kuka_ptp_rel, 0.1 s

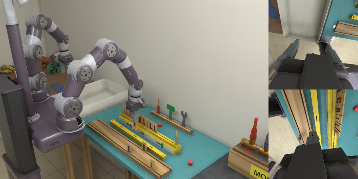R joints 3 28 22 100 4 31 -97, 441 -198 1001, -2 4 -100, 100 0 -2, 3. L joints 30 6 9 117 0 48 -31, 334 348 1150, 0 0 -100, 0 -100 0, 94. Torso joints 804. Base. Camera -475 -1314 1860, 58 70 -42, 76 -64 -2

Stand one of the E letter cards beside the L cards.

R: PTP_REL {A1 2.37, A2 2.18, A3 -0.87, A4 -3.03, A5 0.75, A6 1.16, A7 -2.94}
R: GRIP(0.0)
